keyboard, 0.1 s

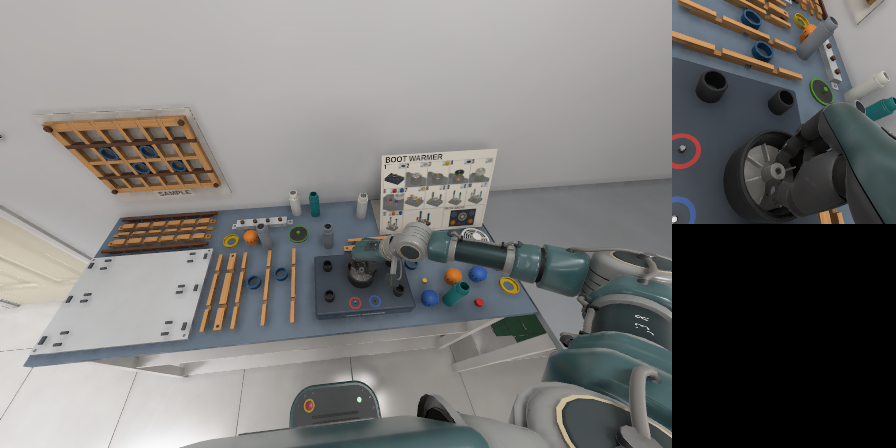R 78 626 319, 0 100 0, -91 0 42, 8, tips 15 31 125, 15 63 126, 7 45 64, -10 42 57, -21 41 52. Base. Camera 726, 0 78 62, 100 0 0

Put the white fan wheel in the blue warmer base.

> d3 r5 z5 thumb 0 -2 0 index 0 2 0 middle 0 0 1 ring 0 0 2 little 0 0 1
